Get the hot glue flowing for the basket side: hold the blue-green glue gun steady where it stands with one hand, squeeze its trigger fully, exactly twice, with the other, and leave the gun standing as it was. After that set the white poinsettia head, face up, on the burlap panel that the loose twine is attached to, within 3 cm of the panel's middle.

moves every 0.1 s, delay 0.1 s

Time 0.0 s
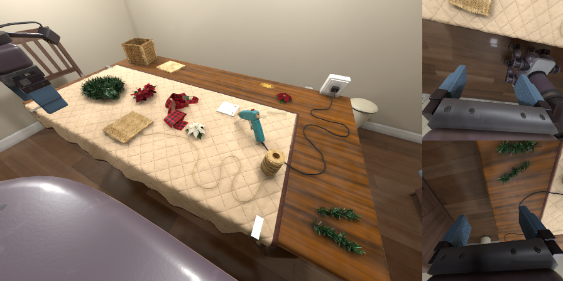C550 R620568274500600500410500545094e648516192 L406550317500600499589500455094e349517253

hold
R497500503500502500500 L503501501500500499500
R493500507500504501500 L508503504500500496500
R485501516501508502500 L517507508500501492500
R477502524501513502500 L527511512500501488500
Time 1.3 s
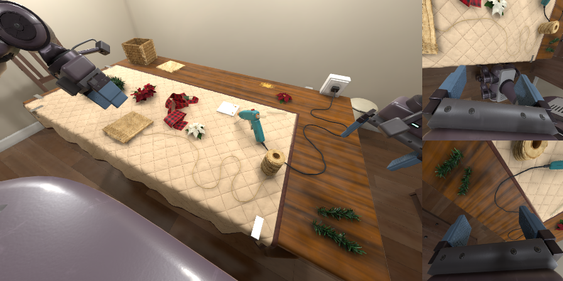C550 R593569302491599505449491585094e645532225 L437560330550587499576456452094e352522270

R471502533501520504500 L539510516501501481500
R472502533501519504500 L540510516501501481477
R472502532501519504500 L542511515501501481500
R472502531501519504484 L543512515501501481500
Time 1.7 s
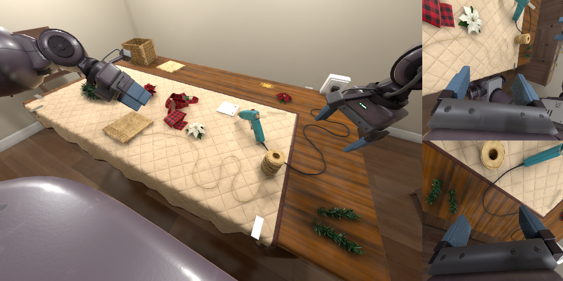C550 R581570316487599509475488596094e639537240 L453565337571571499561438450074e355523280

R473502531501519504500 L542513513501501483500e517497534
R475503530501519504476 L540512512501500485500e518494534
R477503527501518504500 L533511510501499489500e517494530
R481502523501515504500 L525508507501499492500e514496524
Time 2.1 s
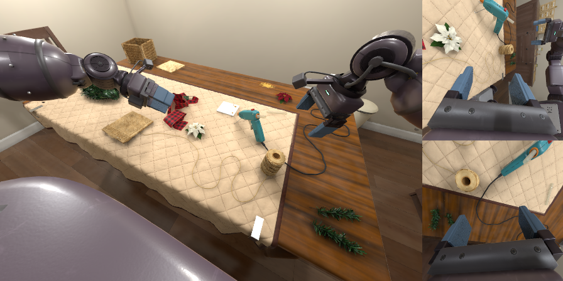C550 R570570328485598514503487599086e631540253 L470570342584554500546427449071e362522293

R483501520501513503500e492501509 L520507505501500494500e512502519
R485502519500513503500e486502516 L520508505501500494500e510514516
R484504519500513503500 L521510506501500495500e508527514
R484504520500513503500 L522511506501500495500e507535512
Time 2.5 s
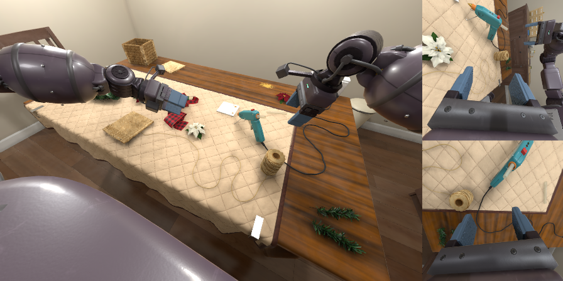C550 R563572337483597517523487596070e625541261 L479574345589546501540424449071e367523302

R484502521500515503500 L528512506501499495500e513544515
R482503522500518504500 L536517507502499494500e519549519
R481506524500519504500 L543522508502499494500
R482506524500519504500 L546523508502499495500
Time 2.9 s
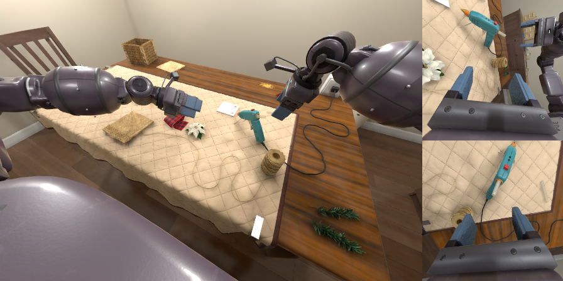C550 R556573345483596521545489588070e618543267 L492580348592539502534422447071e372541308

R484505522500519504500 L546522506502500496500
R485507520499519504500 L545524506502500498500
R486510519499519504500 L543527506502499499500
R488509517499519504500 L541525506502498500500
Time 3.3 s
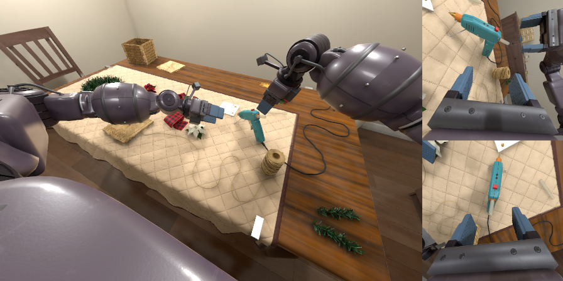C550 R549576354483596524568493573070e610545274 L511590350594534503530422445071e386556319

R490509513499518504500 L536522504502499501500
R493509511499516504500 L531519504502499501500e531503518
R495509508499513503500 L523517503e524501514
R497506505500509502500 L516511502501500501500e517499510
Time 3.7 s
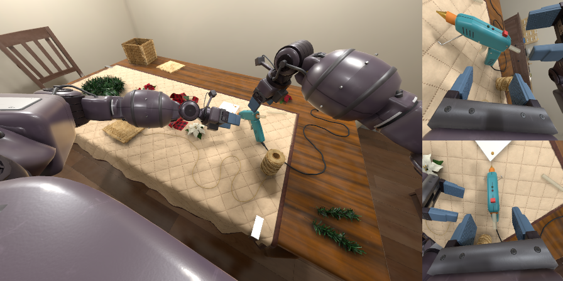C550 R545580360484595526584499554070e604548278 L525599352594534505531424443071e400561328

R498503502500505501500 L509506501e510499506
R500501501500502500500 L504503501e505498503
L501502501500499500500e501499501
R500501500
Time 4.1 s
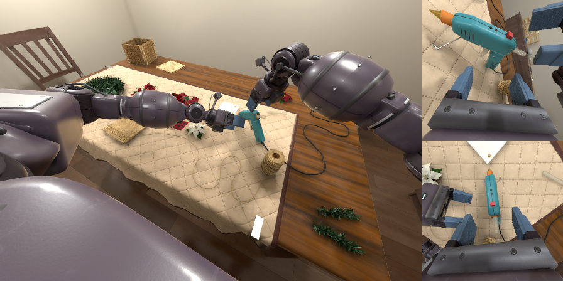C550 R545581361485595527588500548070e602549278 L529601353594535505531425442071e405560331

R500501500500500500500
R500500500
R500499500500500500483
R499502501
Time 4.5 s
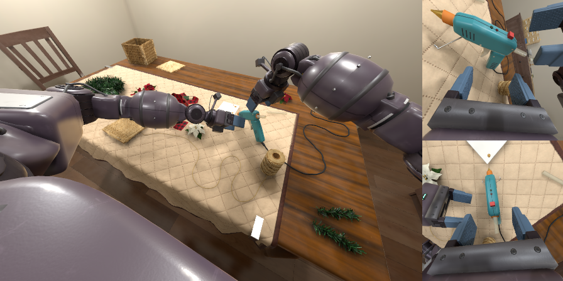C550 R545581361485595527588500548070e602549278 L529601353594535506532424443071e405560331

R499507503500501500480
R497515505 L500500500
R496521507
R495525508
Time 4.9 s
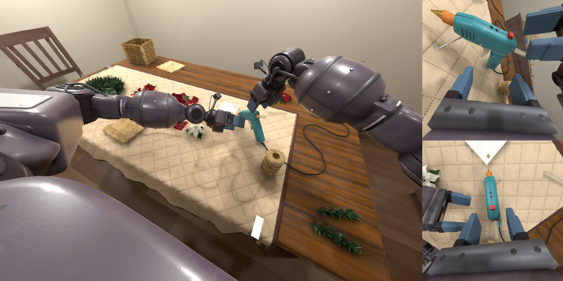C550 R544585362485595527588500547050e601550279 L529601353594535506532424443071e405560331

R496524508
R497520506
R498515504500500500460
R499509502500500500460
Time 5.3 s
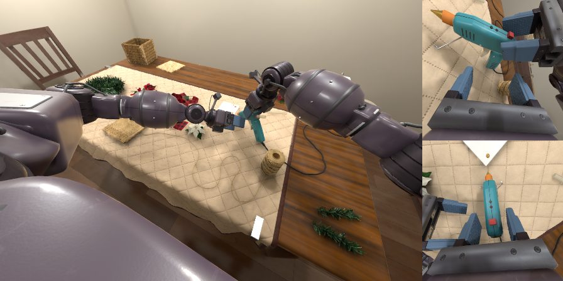C550 R542594365485595527588500548050e597554280 L529601353594535506532424443071e405560331

R499504501500500500460
hold
R500500500500500500463
hold
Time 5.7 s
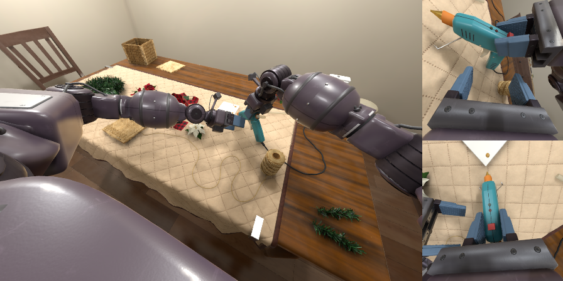C550 R542596365485595527588500548029e596555280 L529601353594535506532424443071e405560331

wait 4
L505502501
L511504502
L519507503
L525509503
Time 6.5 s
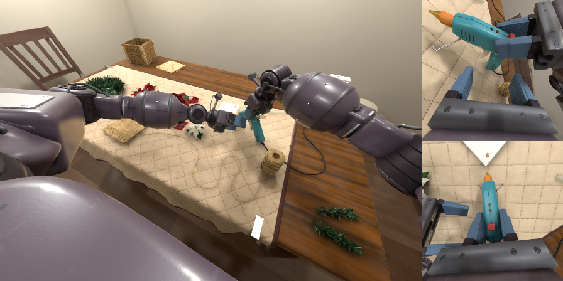C550 R542596365485595527588500548029e596555280 L531602353594535506532424443071e407561331

L529510503
L528510503
L524509502
L519507501
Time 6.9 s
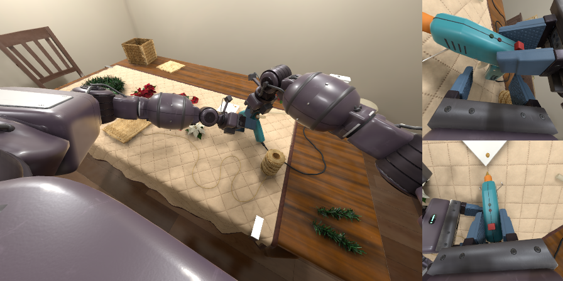C550 R542596365485595527588500548029e596555280 L542606354594535506531424442071e418563335

L513505501
L507504501500500500493
L503503499e504499501
L501503498
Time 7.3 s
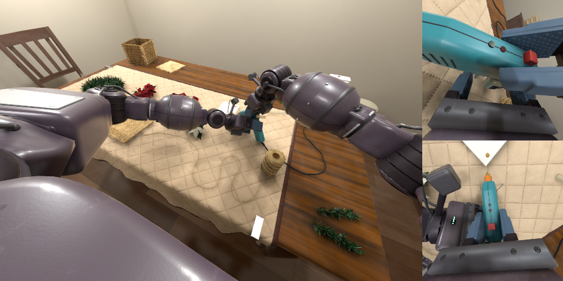C550 R542596365485595527588500547029e596555280 L548608355594535505531424442071e424565336

hold
hold
L500500499500500500488
hold
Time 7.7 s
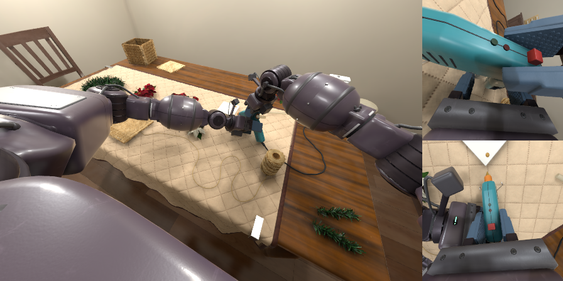C550 R542596365485595527588500547029e596555280 L548609354594535506531425442064e425564337

L499502501500500501500
hold
L500501501499500500490
L500501500499500500490
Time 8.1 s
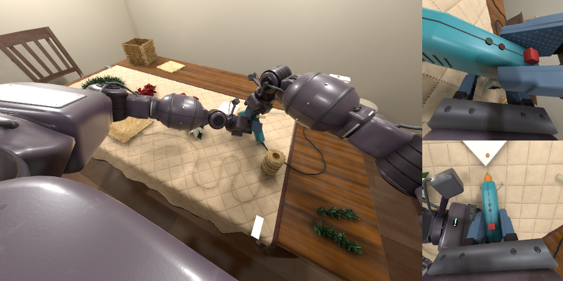C550 R542596366485595527588500548029e596555280 L548609354594535505531425442055e425563338

L500502501499500500490
L501501499499500500490e504486507
L501500499499499500490
L501499499
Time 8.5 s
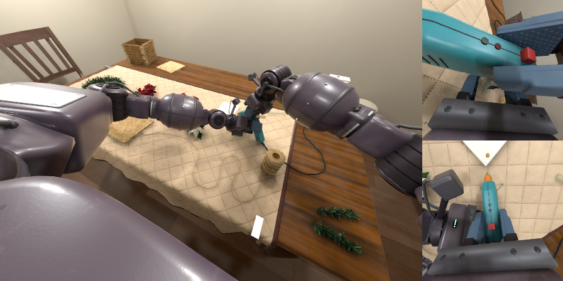C550 R542596366485595527588500548029e596555280 L549608354594535505531425441049e426561339

L501499498499500500500
L501500499499500500490
L501500499498500500490
L501500499498500500490
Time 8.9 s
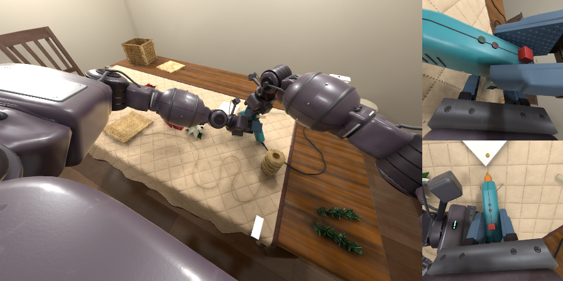C550 R542596366485595527588500547029e596555280 L549608353593535506532426441046e428554341

hold
hold
hold
L501501500498500499510
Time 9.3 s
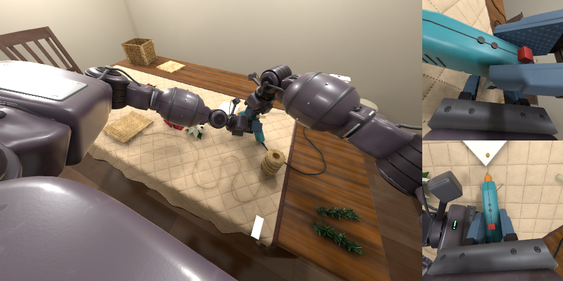C550 R542596366485595527588500548029e596555280 L549608353593536506532426441046e428554341

L500501500498500499519
L499503501
L499504502498500499521
hold
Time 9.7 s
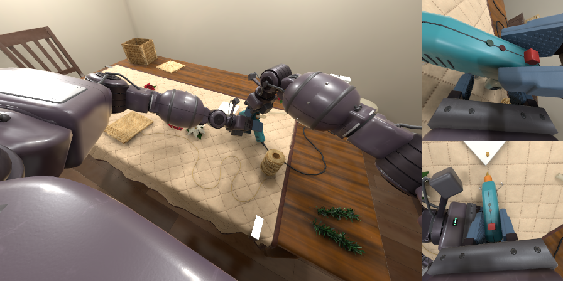C550 R542596365485595527588500548029e596555280 L548609354593535506532425442069e427557340

L500500500
hold
hold
hold
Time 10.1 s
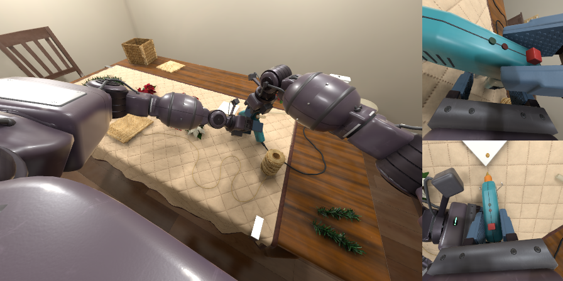C550 R542596365485595527588500548029e596555280 L548609354594535506531425442069e426561338

L500500500500500500483
hold
hold
hold
L500501501500500501490
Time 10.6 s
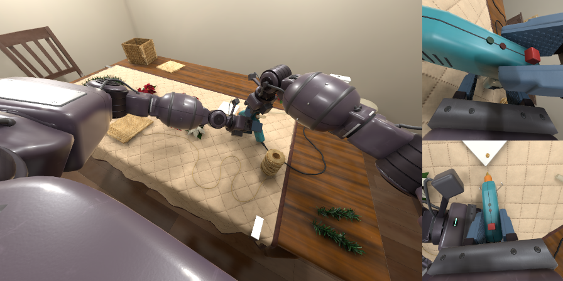C550 R542596366485595527588500548029e596555280 L548609354594535506531425442055e426560339

L500501500500500500490
L500502501499500500490
L500500499499500500490
L500500500499499500490
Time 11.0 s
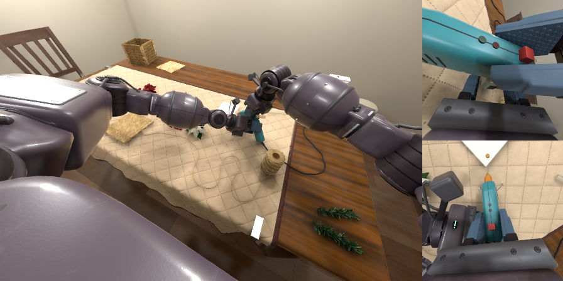C550 R542596366485595528588500548029e596555280 L549608354594535505531425441046e426559339

L501500499498500500490
L501500499498500500490
hold
L501500499
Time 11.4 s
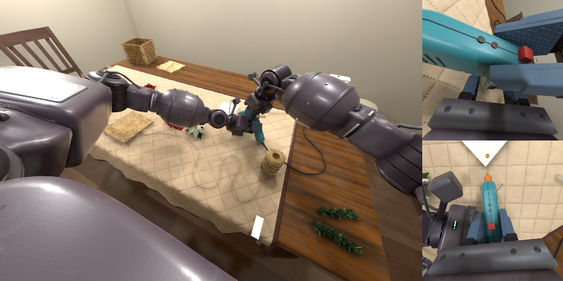C550 R542596366485595527588500547029e596555280 L549608354593535506532426441046e427556341

hold
hold
L500500499498500499510
L500501500498500499519
L500503501
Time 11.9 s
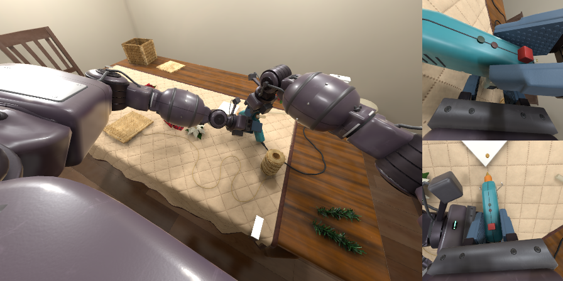C550 R542596366485595527588500547029e596555280 L549608354593535506532426441046e427555341

L499504502498500500523
L499505502
hold
hold
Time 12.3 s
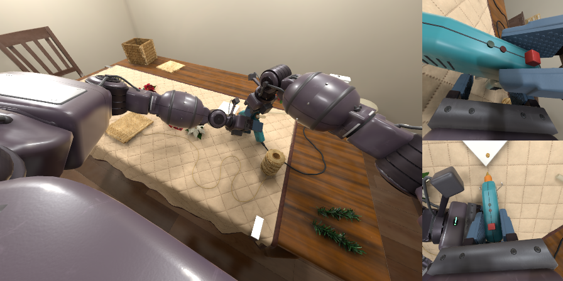C550 R542596365485595527588500548029e596555280 L548609354593536506532426441069e426559339

L500499499
L497499500
L494497500
L485494500500500500503
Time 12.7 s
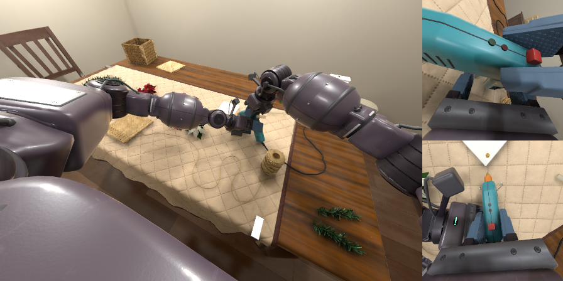C550 R542596365485595527588500547029e596555280 L548609354593535505532425442069e425561338

R500500500500500500533 L477491500
L470489500501501501500
L469489499503504503500
L472492498506507507500
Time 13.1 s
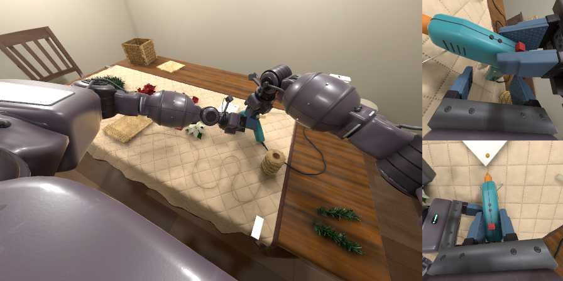C550 R542596365485595527588500548029e596555280 L540605354593536505532425442072e417559336

L476494498508510509500
L479494499509511511500
L478497499509512512500
R500497499 L478496501510513513500
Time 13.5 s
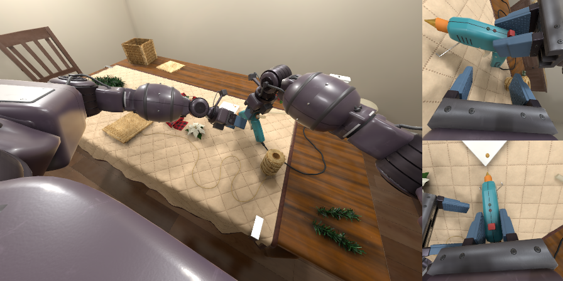C550 R542596366485595527588500548035e596555280 L529602353589546498532435431072e408555334

R501493498 L478497500510513513500
R503484496 L477496502510512512500e493477502
R504476492 L476496502510512512500
R508471486 L476496503509513513500
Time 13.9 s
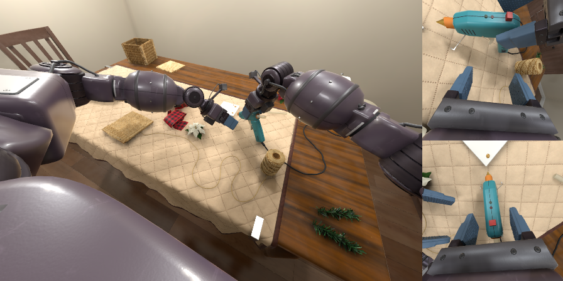C550 R542593365485595527588500548062e597553280 L520601354578562490528452417072e404546334

R511471481 L476496503509513513500
R516474474 L475497505510512513500
R519477468 L474497505510512512500
R521481466 L473497505509513512500
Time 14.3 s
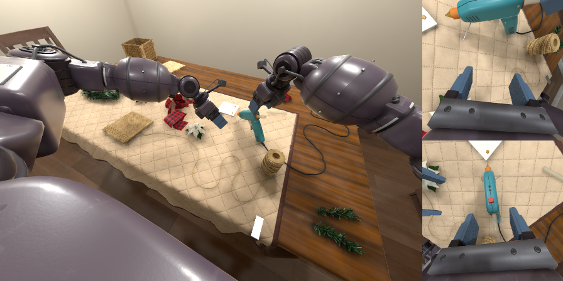C550 R547581357485595528588500547062e606549276 L509599355563577487520468407072e402539334

R520484467 L473497506509513513522
R515488474 L472498507509513513500
R510492483 L473497508509513513500
R505496492 L472498508509513512500
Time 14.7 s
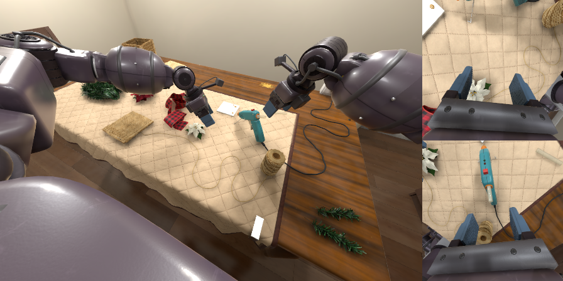C550 R555574344485595528588500547062e617547267 L498598358546588488506483402080e399533334

L472499509509513512500e496486498
L471500510509513513500
L472501511509513513500
L471504511509513512500
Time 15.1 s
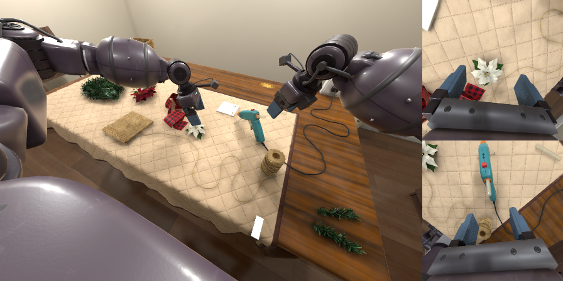C550 R556573342485595527588500547062e619547266 L486597361528596492489495401094e397528332

L473506511508513512500
L475509510508513511500
L479512509507513510500
L485512506506510508500
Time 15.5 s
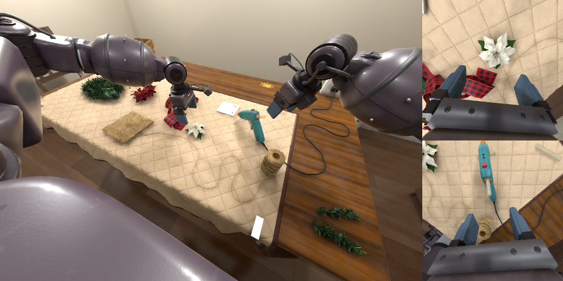C550 R556573342485595527588500548062e619547266 L475600365511599500470503405094e395526331

L491510504504507506500
L496506502502504503500
L498503501
hold
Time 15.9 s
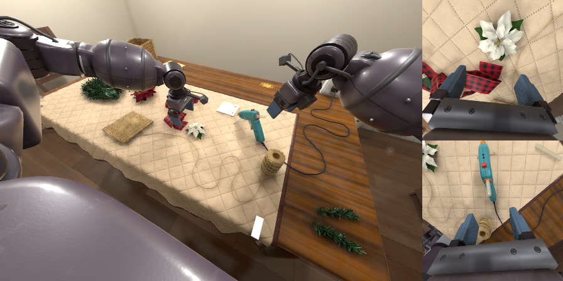C550 R556573342485595527588500547062e619547266 L470604367502600505459506409094e395527331

hold
hold
L503502499
L507505497
L512510494500499500500
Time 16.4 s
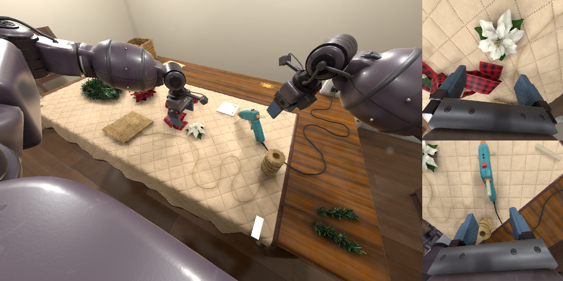C550 R556573342485595527588500547062e619547266 L471604367502600505459506409094e396527331

L516514492
L519518491500498500500
L519519492
L515519493500498500500e514511507
